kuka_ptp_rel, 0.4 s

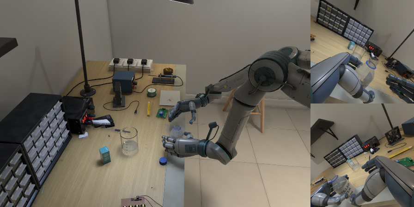R joints 78 22 62 55 45 -38 -40, 657 44 85, -20 93 -32, 98 21 0, 80, tips 15 0 122, 21 94 122, 4 95 123, -12 96 120, -28 95 102. L joints 110 -8 0 102 -15 76 56, 632 138 67, 71 -59 -38, -64 -77 0, 82, tips 15 1 122, 21 -95 122, 4 -97 123, -13 -96 120, -28 -96 101. Torso joints 791. Camera 287 832 760, 44 -70 -57, -85 -53 0

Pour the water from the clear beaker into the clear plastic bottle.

R: PTP_REL {A1 -0.04, A2 -0.14, A3 -0.04, A4 -0.25, A5 -0.01, A6 -0.12, A7 0.16}
R: GRIP(80.1)
L: PTP_REL {A1 2.34, A2 1.93, A3 -4.28, A4 7.31, A5 -7.11, A6 5.97, A7 2.31}
L: GRIP(82.0)
L: SET_little({little_x 0.1, little_y 1.8, little_z 1.1})
